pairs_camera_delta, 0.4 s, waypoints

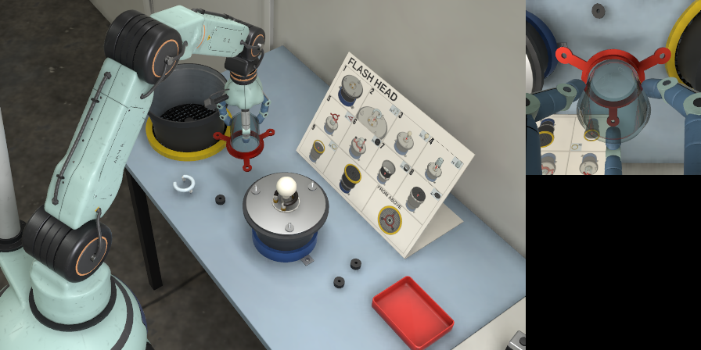R -43 -117 1730, 0 67 74, -9 -74 67, 63, tips 0 -39 146, 35 20 147, -35 20 146. Base. Camera 1408, 0 -66 -75

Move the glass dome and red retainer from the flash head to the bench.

position x=-3 y=+56 z=+69 rotation rx=+0.3 ry=+0.1 rz=+0.0 grip=-15 thumb thumb_x=+0 thumb_y=+17 thumb_z=-5 index index_x=-21 index_y=-12 index_z=-7 middle middle_x=+21 middle_y=-12 middle_z=-7 | base forward=+0 left=+0 turn_left=+0.0
